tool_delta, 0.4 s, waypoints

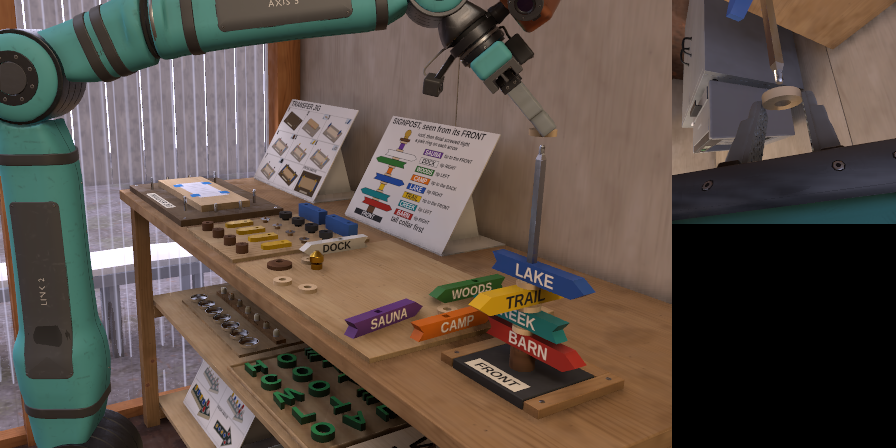R 273 103 918, 65 74 -16, 24 0 97, 35. Camera 1288, 0 26 97, 100 -1 0

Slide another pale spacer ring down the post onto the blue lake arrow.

R576500585499500501465
